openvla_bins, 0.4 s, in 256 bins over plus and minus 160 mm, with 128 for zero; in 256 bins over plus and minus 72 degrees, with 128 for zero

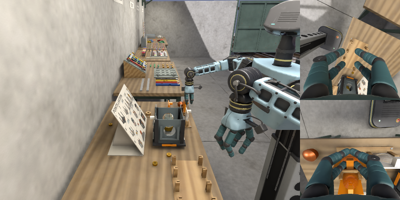R 283 16 1437, 5 92 39, -3 39 -92, 0, tips 19 -7 131, 19 6 130, -19 15 132, -19 -15 132. L 258 150 617, 1 92 39, -94 14 -32, 22, tips 19 19 131, 19 -19 131, -19 -19 131, -19 19 131. Base. Camera 676, 0 -92 -39

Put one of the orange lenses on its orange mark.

118 74 94 128 119 124 0 128 128 128 128 129 128 128 128 128 128 128 128 128 128 128 128 128 128 50 128 128 128 128 128 128 128 128 128 128 128 128 128 128 128
